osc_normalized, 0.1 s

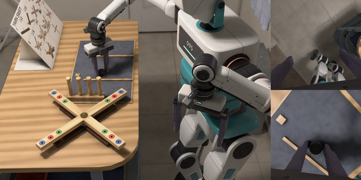R 401 -396 30, 0 0 -100, -98 -20 0, 44. L 310 391 321, 0 0 -100, 67 -74 0, 128. Base. Camera 789 1193 1287, -25 -72 -65, -94 35 -3

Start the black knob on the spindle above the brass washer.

[0.000, 0.000, 0.000, 0.000, 0.000, 0.000, 0.94, 0.000, 0.000, 0.000, 0.000, 0.000, 0.000, -1.00, 0.000, 0.000, 0.000]
